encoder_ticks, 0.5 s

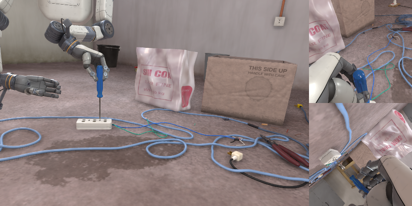R joints 26 20 -80 30 -4 66 -74, 391 -26 122, 74 67 3, -64 72 -28, 50, tips 15 14 124, 21 79 125, 4 79 125, -12 80 122, -27 82 109. L joints 21 0 -43 73 -33 -113 153, 429 158 194, 45 27 -85, 37 -92 -10, 13, tips 15 -33 123, 19 -60 126, 4 -61 124, -13 -52 122, -28 -55 109. Torso joints 16. Camera 1246 157 329, -93 25 -26, 24 97 7
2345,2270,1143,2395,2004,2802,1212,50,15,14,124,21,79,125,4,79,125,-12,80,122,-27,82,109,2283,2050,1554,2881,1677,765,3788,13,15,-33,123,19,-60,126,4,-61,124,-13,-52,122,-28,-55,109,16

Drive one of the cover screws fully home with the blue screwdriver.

2345,2276,1143,2408,2004,2795,1213,50,15,14,125,21,79,125,4,80,125,-12,80,122,-27,82,109,2204,2361,1438,3211,1806,1042,3463,1,17,-63,110,20,-40,118,5,-47,118,-13,-52,122,-28,-56,109,14
